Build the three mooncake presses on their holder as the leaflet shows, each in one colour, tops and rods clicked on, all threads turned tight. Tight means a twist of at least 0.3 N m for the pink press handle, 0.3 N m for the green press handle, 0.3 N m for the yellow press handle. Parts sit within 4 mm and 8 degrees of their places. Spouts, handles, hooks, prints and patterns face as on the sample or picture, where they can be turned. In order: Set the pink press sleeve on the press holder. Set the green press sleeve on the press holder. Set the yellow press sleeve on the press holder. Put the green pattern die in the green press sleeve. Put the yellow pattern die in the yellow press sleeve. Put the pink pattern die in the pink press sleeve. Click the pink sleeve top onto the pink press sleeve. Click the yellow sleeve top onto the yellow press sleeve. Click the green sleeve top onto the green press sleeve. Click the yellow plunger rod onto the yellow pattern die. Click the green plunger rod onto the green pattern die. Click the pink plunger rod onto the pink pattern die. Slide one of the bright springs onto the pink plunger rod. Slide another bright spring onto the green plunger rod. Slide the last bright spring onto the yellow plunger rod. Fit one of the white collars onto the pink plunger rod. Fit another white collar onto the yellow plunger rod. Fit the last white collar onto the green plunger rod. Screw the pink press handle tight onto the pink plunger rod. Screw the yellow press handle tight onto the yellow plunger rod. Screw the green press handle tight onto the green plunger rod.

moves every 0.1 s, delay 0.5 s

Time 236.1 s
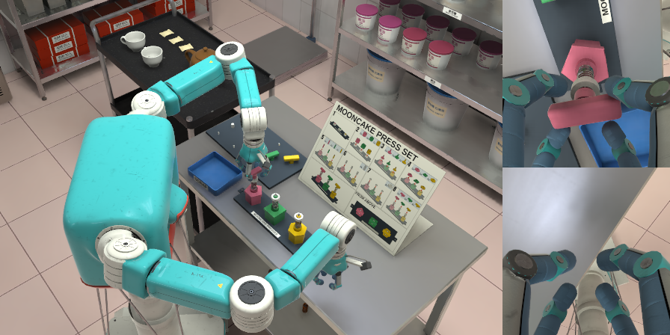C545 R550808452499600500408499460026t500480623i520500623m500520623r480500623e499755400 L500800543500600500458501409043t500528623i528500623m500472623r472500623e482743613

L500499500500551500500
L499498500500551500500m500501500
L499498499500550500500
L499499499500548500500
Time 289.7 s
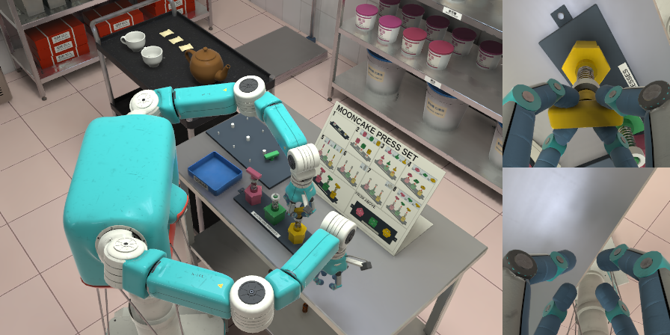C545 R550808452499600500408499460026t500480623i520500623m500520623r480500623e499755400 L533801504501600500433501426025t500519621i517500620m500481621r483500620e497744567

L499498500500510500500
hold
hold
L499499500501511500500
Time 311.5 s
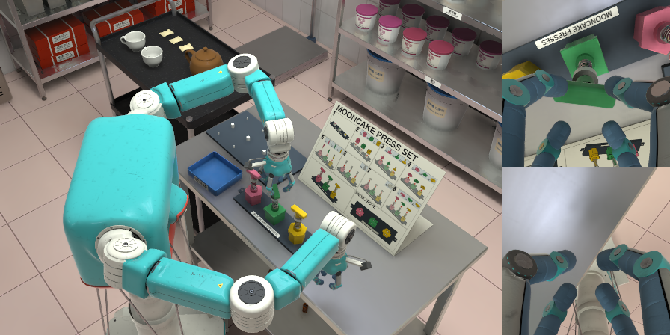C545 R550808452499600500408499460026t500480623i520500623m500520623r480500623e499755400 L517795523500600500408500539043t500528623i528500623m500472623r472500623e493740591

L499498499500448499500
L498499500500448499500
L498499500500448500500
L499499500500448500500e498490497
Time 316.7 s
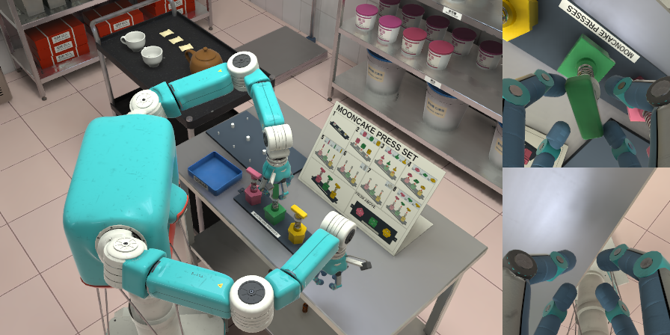C545 R550808452499600500408499460026t500480623i520500623m500520623r480500623e499755400 L517800524500600500409500458043t500528623i528500623m500472623r472500623e492738591

L499499499500539500500
L499498500500527500500
L499495500500509500500
L499491500500492500500i499500500r501500499
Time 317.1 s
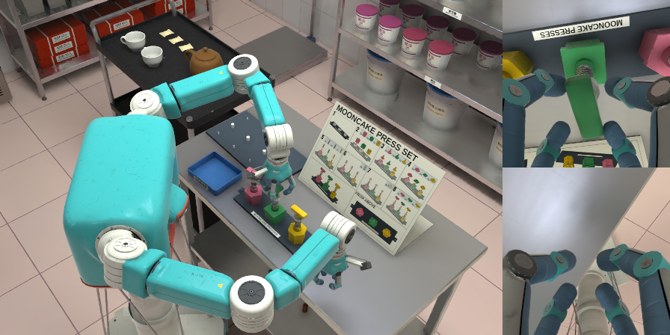C545 R550808452499600500408499460026t500480623i520500623m500520623r480500623e499755400 L517800524500600500405500532043t500528623i528500623m500472623r472500623e493741592

L499487500500485500500
L499485500500483500500r501500500
L499489500500480499500r500500501
L499495500500475499500i501500500
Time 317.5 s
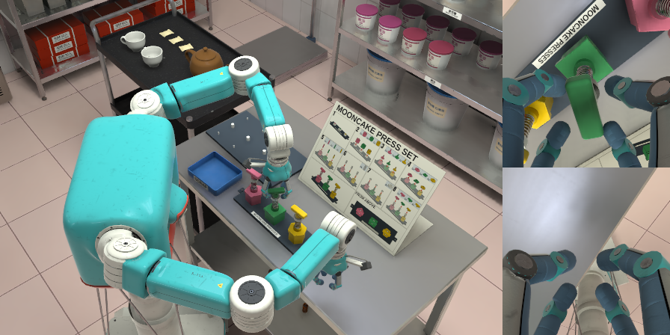C545 R550808452499600500408499460026t500480623i520500623m500520623r480500623e499755400 L517800524500600501433500574043t500528623i528500623m500472623r471500623e493742592

L498499501500464500500
L499499501500454500500e498492500
L499499500500450500500
L498498499500448500500
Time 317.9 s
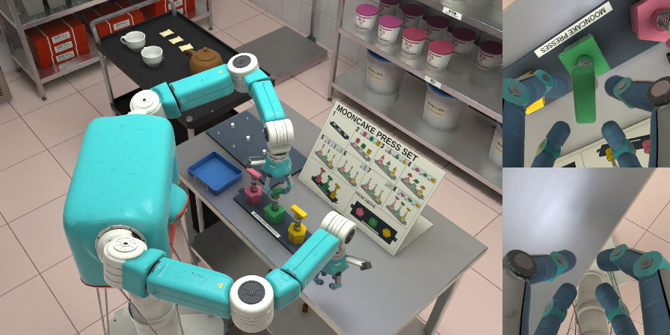C545 R550808452499600500408499460026t500480623i520500623m500520623r480500623e499755400 L517795523500600500418500557043t500528623i528500623m500472623r472500623e492740591

L498499500500448500500
L499499500500448499500
L498499500500448500500e498491498
L498498500500448500500
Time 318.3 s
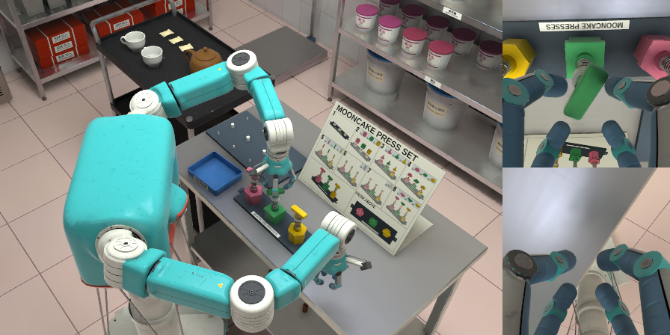C545 R550808452499600500408499460026t500480623i520500623m500520623r480500623e499755400 L517795524500600500400500502043t500528623i528500623m500472623r472500624e492737591

L499498500500448500500
L499499500500448500500
L499499499501448499500
L498498499501448500500
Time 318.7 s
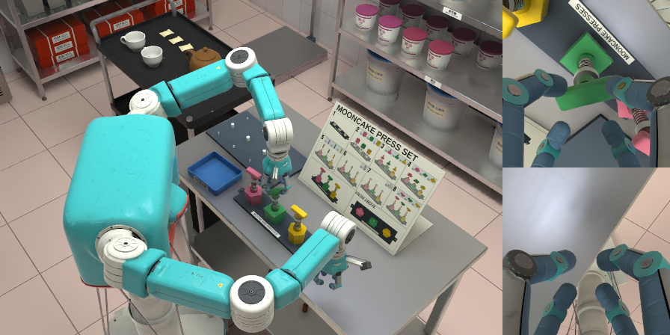C545 R550808452499600500408499460026t500480623i520500623m500520623r480500623e499755400 L517795524500600500428500430043t500528623i528500623m500472623r472500624e491735591

L498498499500448500500e497489496
L500498500500448499500
L499499500500448499500
L499499499500448500500
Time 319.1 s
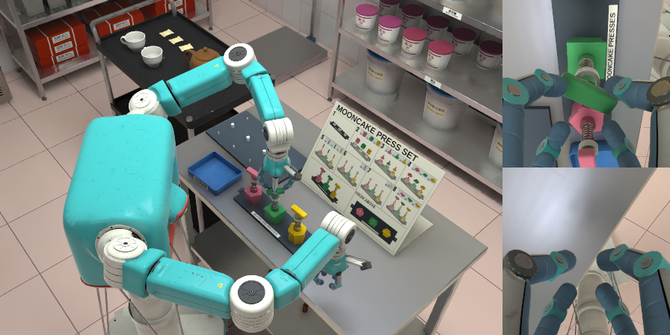C545 R550808452499600500408499460026t500480623i520500623m500520623r480500623e499755400 L517795524500600500499500400043t500528623i528500623m500472623r472500624e490731590

L499498499500448500500
L499499500500448500500
L499499500500448500500e496488494
L500498500500448500500
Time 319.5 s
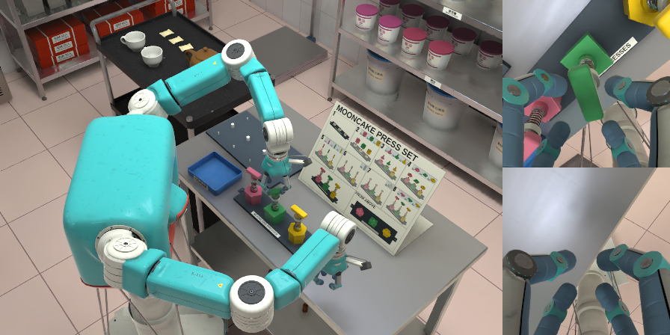C545 R550808452499600500408499460026t500480623i520500623m500520623r480500623e499755400 L517795523500600500570500429043t500528623i528500623m500472623r472500624e489727589

L500498499501448500500
L499499500501451500500
L500499500500460499500
L500498500500471499500
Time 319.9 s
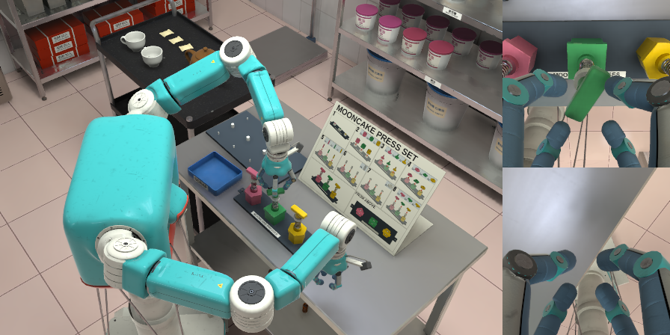C545 R550808452499600500408499460026t500480623i520500623m500520623r480500623e499755400 L517795523500600500600500500043t500528623i528500623m500472623r472500624e488723588

L499498500500484500500
hold
hold
L499505500500500500500
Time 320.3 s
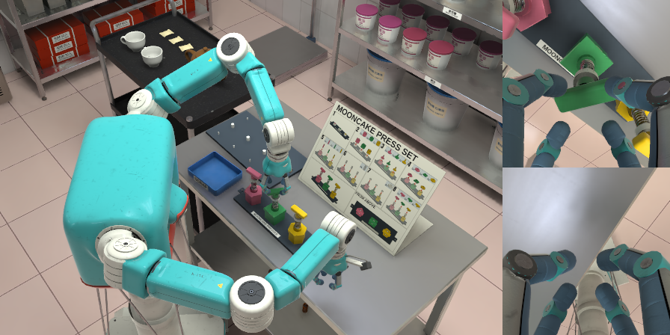C545 R550808452499600500408499460026t500480623i520500623m500520623r480500623e499755400 L517795523500600501578500562043t500528623i528500623m500472623r472500624e486718585

L499511500
L499512500500499500500
L499509500500501500500
L498505501500510500500
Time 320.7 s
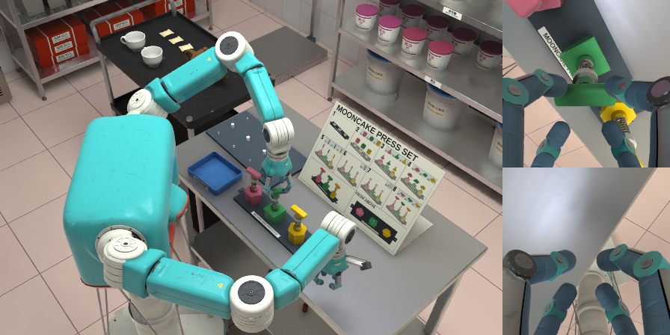C545 R550808452499600500408499460026t500480623i520500623m500520623r480500623e499755400 L517795523500600500558500581043t500528623i528500623m500472623r472500624e486716584

L498501500500521500500
L499498500500534500500
L499498500500544500500
L499499500499548500500e502508505
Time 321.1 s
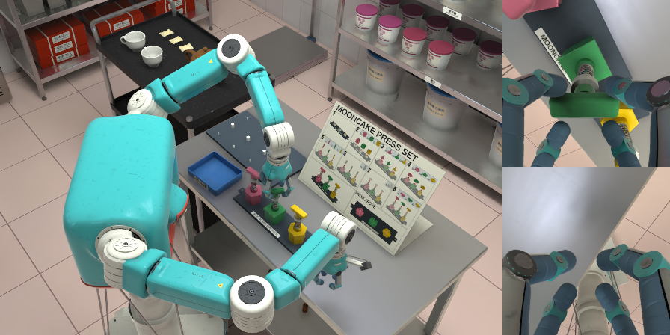C545 R550808452499600500408499460026t500480623i520500623m500520623r480500623e499755400 L517799523500600500557500582043t500528623i528500623m500472623r472500624e487718583

L499499500499550500500m500501500
L498498500500551500500
L498498501500551500500
L499498501500551500500
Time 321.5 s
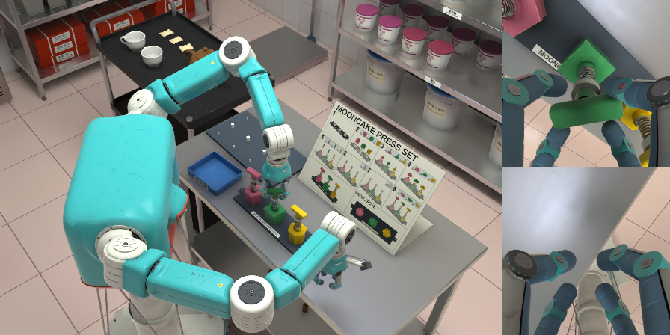C545 R550808452499600501408499460026t500480623i520500623m500520623r480500623e499755400 L517800523500600501585500553044t500528623i528500623m500471623r472500624e488721585

L499499500500550500500e502507503
L499499500499550500500t500499500
L499499500500551500500t500499501
L499498501500551500500
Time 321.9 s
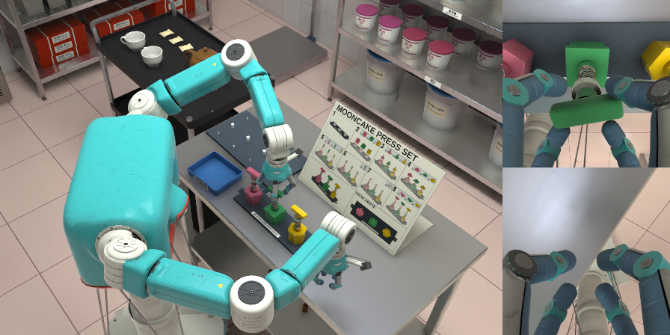C545 R550808452499600500408499460026t500480623i520500623m500520623r480500623e499755400 L517800523500600500598500481043t500528623i528500623m500472623r472500624e489725587

L499498501500551500500
L499499501500550500500m500501500e501506504
L499499501500550500500
L499499500500551500500
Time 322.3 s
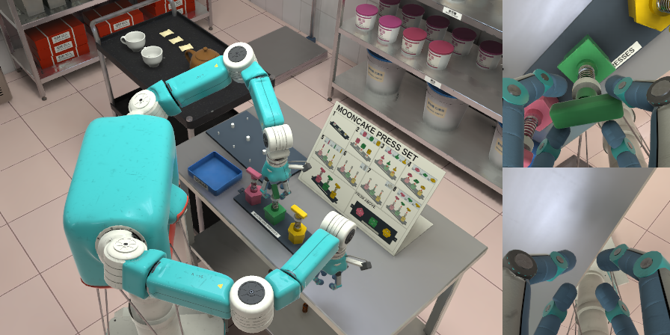C545 R550808452499600501408500460026t500480623i520500623m500520623r480500623e499755400 L517800523500600500558500418043t500528623i528500623m500472623r472500624e490729588

L500499500500551500500t500499499
L500499500500551500500e501505501
L499499500500551500500m500501500
L499499500500550501500
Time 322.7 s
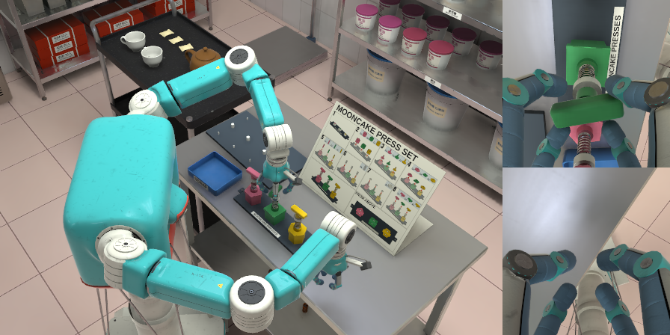C545 R550808452499600500408499460026t500480623i520500623m500520623r480500623e499755400 L517800524500600500494500400043t500528624i528500623m500472623r472500624e491732590

L500499500500550501500
L500498500499551500500
L499498500500551500500e501505501
L499499500500550500500
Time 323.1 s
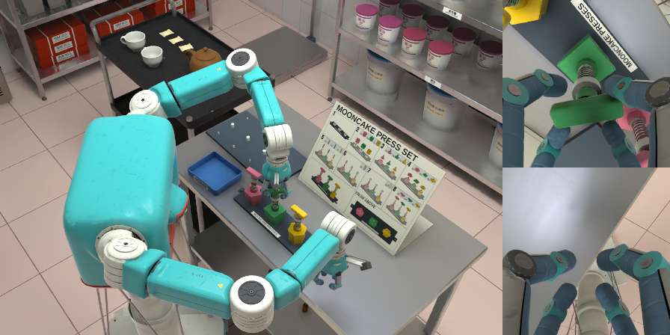C545 R550808452499600500408499460026t500480623i520500623m500520623r480500623e499755400 L517800524501600500426501432043t500528623i528500623m500472623r472500624e492736591

L499499499500548500500
L499499500500539500500
L499498500500527500500t500499499e500500500
L499495500500509500500
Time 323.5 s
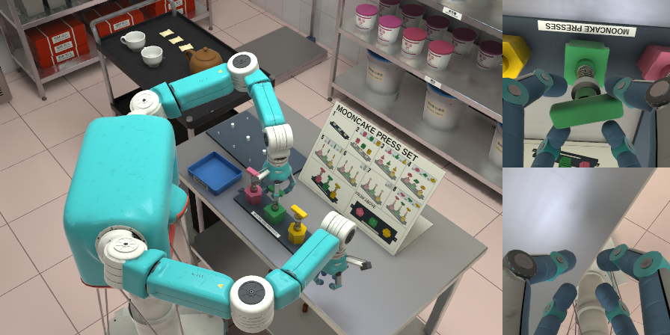C545 R550808452499600500408499460026t500480623i520500623m500520623r480500623e499755400 L517800524500600500401500511043t500528623i528500623m500472623r472500624e492739591

L499491500500492500500
L499487500500485500500t500499500
L499485500500483500500
L499489500500480500500t500501501
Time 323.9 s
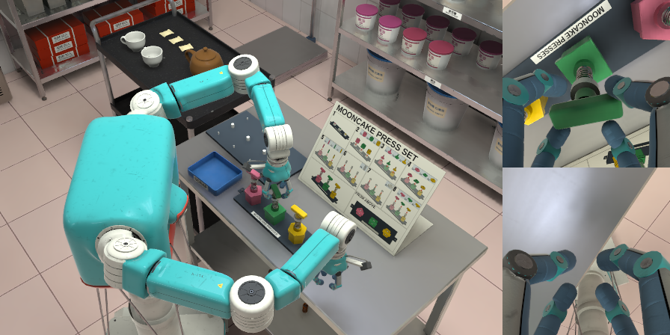C545 R550808452499600500408499460026t500480623i520500623m500520623r480500623e499755400 L517800524500600500427500568043t500528623i528500623m500472623r472500624e493741592

L499495500500475500500m500499500
L499499500500464500500
L499499500500454500500
L498499501500450500500e498491498
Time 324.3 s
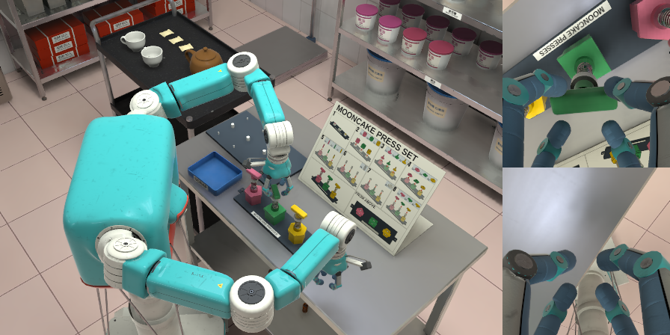C545 R550808452499600500408499460026t500480623i520500623m500520623r480500623e499755400 L517797524500600500421500561042t500527623i528500623m500472623r472500624e492739591

L498499500501448500500
L498498500501447499500
L499498499500448499500
L498499500500448500500
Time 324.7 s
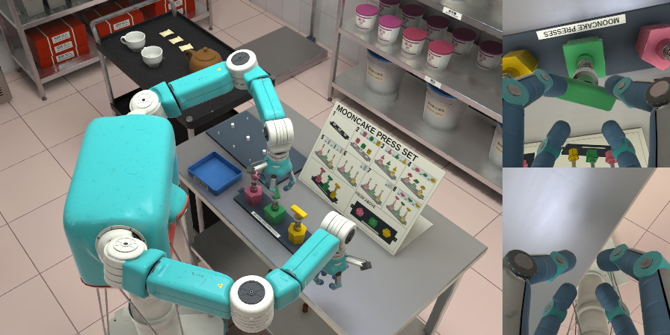C545 R550808452499600500408499460026t500480623i520500623m500520623r480500623e499755400 L517795524500600500402500518043t500528623i528500623m500472623r472500624e492737591

L498499500500448500500e498491497
L499499500500448499500
L499498500500448500500
L499498500500447500500
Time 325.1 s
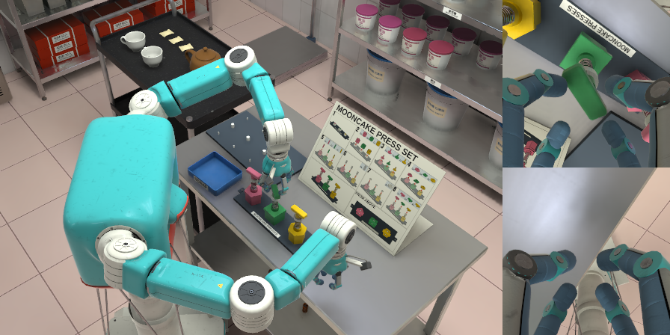C545 R550808452499600500408499460026t500480623i520500623m500520623r480500623e499755400 L517795524500600501418501443043t500528623i528500623m500471623r472500624e491733591

L499499500500447500500
L498498499500449500500e497489495
L499498499501451500500
L499498499500459499500
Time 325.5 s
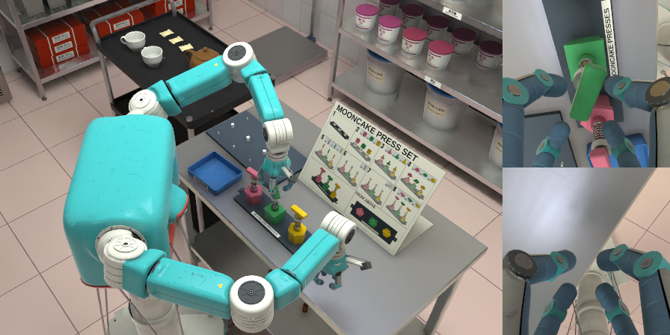C545 R550808452499600500408500460026t500480623i520500623m500520623r480500623e499755400 L517795524500600500482500402043t500528623i528500623m500471623r472500624e490729590

L499500500500471499500
L499505500500485500500
L499510499
L499511500
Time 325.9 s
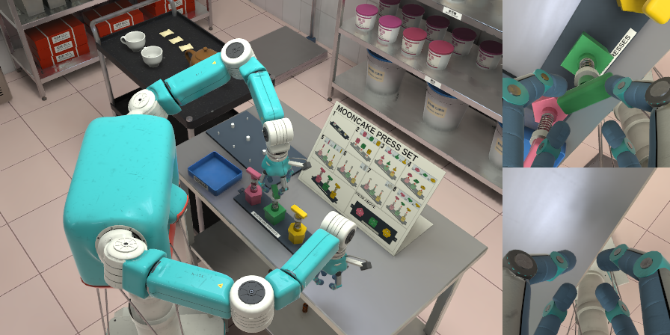C545 R550808452499600500408499460026t500480623i520500623m500520623r480500623e499755400 L517795523500600500557500418043t500528623i528500623m500471623r472500624e489726589

L499509500500500500500
L499505500
hold
hold
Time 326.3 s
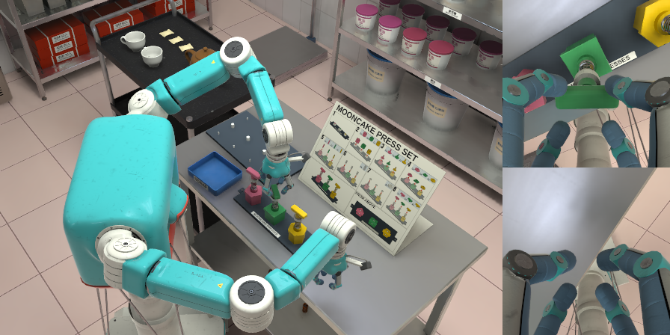C545 R550808452499600500408499460026t500480623i520500623m500520623r480500623e499755400 L517797523500600500583500444043t500528623i528500623m500471623r472500624e488724588

hold
L500499500500502500500t500494500i493500501m500506500r506500500
L500499500500504499500i490500501
L499500500500508499500t500494500r506500500
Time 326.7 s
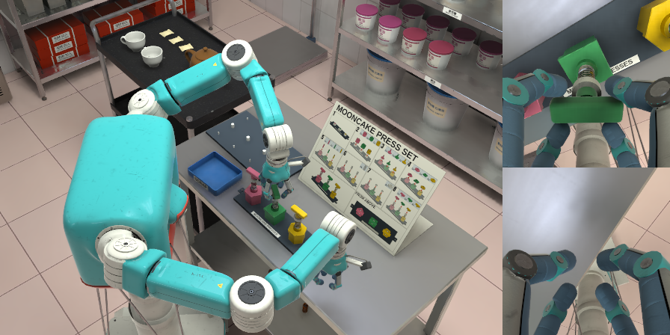C545 R550808452499600500408499460026t500480623i520500623m500520623r480500623e499755400 L517800523500600500583500444043t500528623i528500623m500471623r472500624e489726587

L499500500500513500500t500494500m500506500r506500500
L499499500500523500500t500499499i497500499m500502499r502500499
L499499500500533500500t500489494i484500491m500517492r516500492
L499499501500540500500t500480489i472500482m500530483r527500483e501504502
L499499501500544500500t500477487i470500480m500532480r529500481
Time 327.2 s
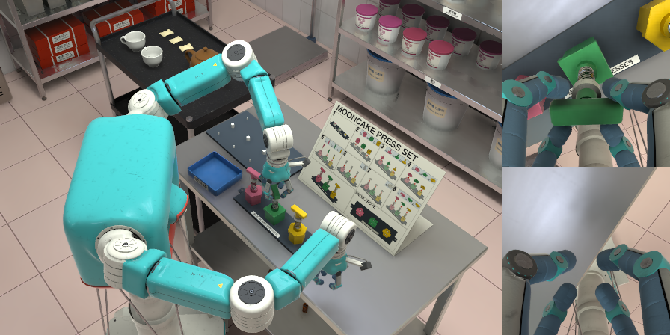C545 R550808452499600500408499460026t500480623i520500623m500520623r480500623e499755400 L517801523500600500581500441036t500524623i525500624m500475624r476500624e489726587

L499498500500547500500t500477487i469500478m500533478r530500480
L499498500500547500500t500477486r530500479
L499498501500547500500t500478487r530500480
L499498501500547500500r529500480
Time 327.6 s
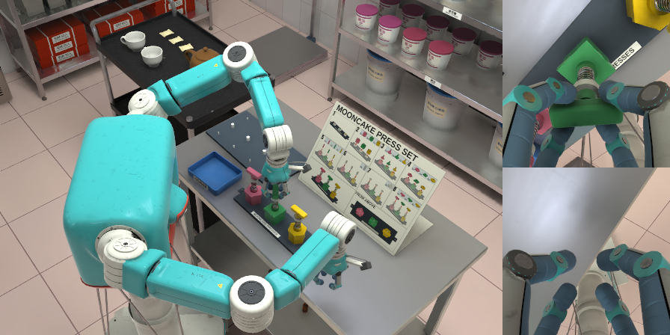C545 R550808452499600500408499460026t500480623i520500623m500520623r480500623e499755400 L517801523500600500557500418031t500522623i518500623m500477623r481500623e490728588

L499499501500547500500e501504501
L500499500500547500500
L500499500500547500500
L499499500500547500500
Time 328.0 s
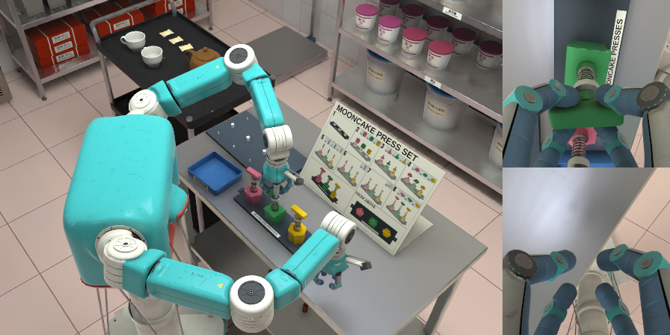C545 R550808452499600500408499460026t500480623i520500623m500520623r480500623e499755400 L517801523500600500492500400026t500519622i516500622m500480622r483500621e491731589

L499498501500543500500
L499498500500537500500
L500498500501527500500
L500498500501518500500
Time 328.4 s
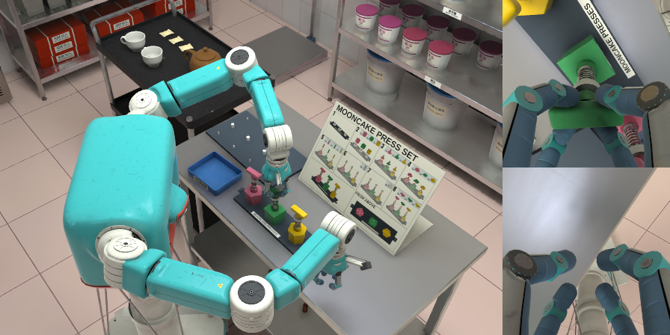C545 R550808452499600501408500460026t500480623i520500623m500520623r480500623e499755400 L517801524500600500429500430026t500519622i516500622m500480622r483500621e491734590

L499499500500509500500i470500480r529500481
hold
hold
hold
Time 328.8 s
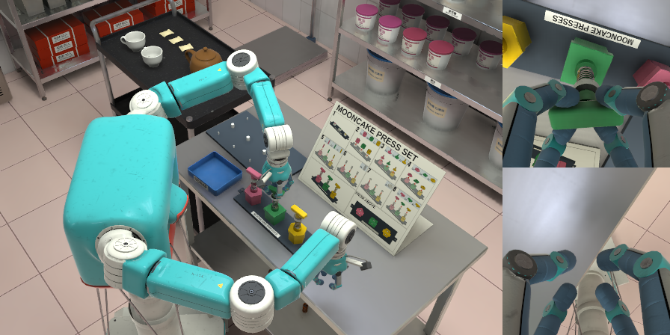C545 R550808452499600500408499460026t500480623i520500623m500520623r480500623e499755400 L517801524500600500401500486026t500519622i516500622m500480622r483500621e492737591

L499498500500514500500e500499499
L499498500500524500500
L499499500500517499500
hold
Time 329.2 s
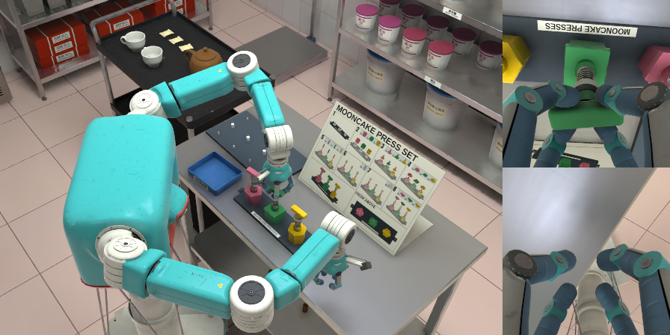C545 R550808452499600500408499460026t500480623i520500623m500520623r480500623e499755400 L517801524500600500400500502026t500519622i516500622m500480622r483500621e492738591

L499498500500503500500i472500481r528500482
hold
hold
Lt500483491i477500487m500526485r522500487
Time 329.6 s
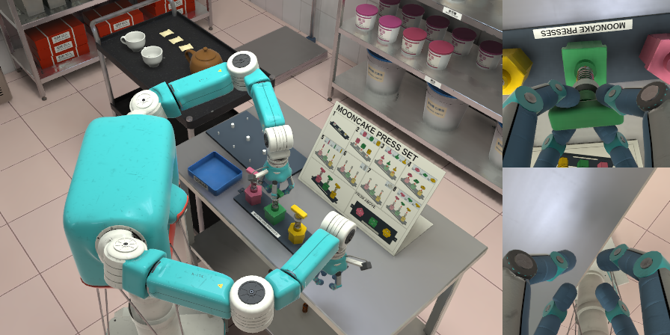C545 R550808452499600500408499460026t500480623i520500623m500520623r480500623e499755400 L517801524500600500402500521027t500520622i516500622m500479622r483500621e492738591

Lt500494497i492500496m500510496r508500496
L499497500t500501500i501500500m500499500r499500500
Lt500502500i502500500m500498500r498500500
L499497500t500503500i503500500m500498500r497500500
L499495500t500504500i503500500m500497500r497500500
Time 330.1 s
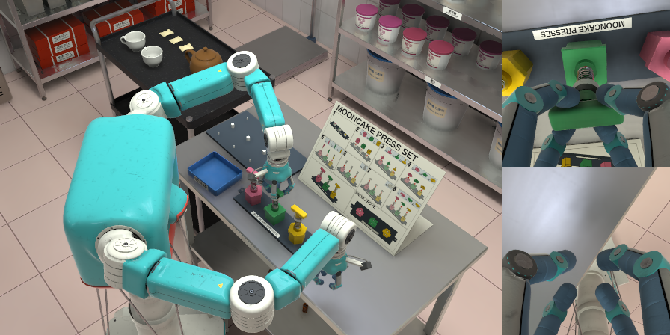C545 R550808452499600500408499460026t500480623i520500623m500520623r480500623e499755400 L517801524500600500402500521027t500520622i516500622m500479622r483500622e492738591

L499488500t500513500i516500500m500488499r486500500
L498480501t500523500i523500501m500477499r478500501
L496474509500500500500t500531498i527500501m500469498r474500501
L493471519500499500500t500517500m500481500
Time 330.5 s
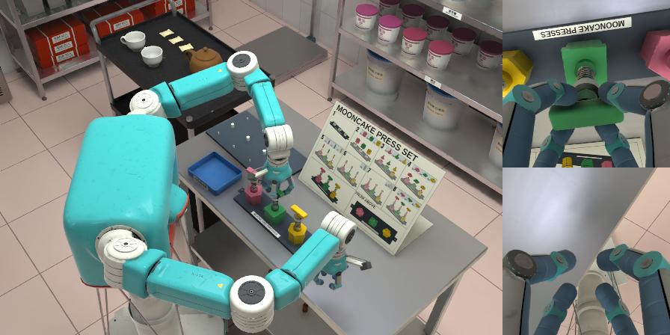C545 R550808452499600500408499460026t500480623i520500623m500520623r480500623e499755400 L517801524500600500403500522033t500522622i519500622m500476623r481500622e492738591

L490475531500498500500t500505500m500493500
L488482539500498500500e479489534
L487485542500498500500t500497501m500503501
L486485542500498500500
